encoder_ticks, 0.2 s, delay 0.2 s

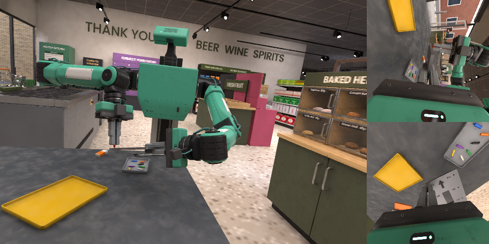R joints 89 37 -88 99 -104 77 -159, 664 -129 134, 32 12 -94, -65 75 -13, 4. L joints 64 7 -41 44 -64 98 -8, 692 -13 132, -46 -85 -25, -31 -11 94, 6. Torso joints 564. Camera 1326 49 343, -98 5 -18, 3 99 11
3065,2466,1048,3177,864,2920,244,4,2771,2131,1577,2546,1316,3166,1953,6,564

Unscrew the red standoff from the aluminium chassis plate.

3066,2463,1048,3175,863,2927,258,20,2771,2131,1579,2543,1318,3169,1952,0,564
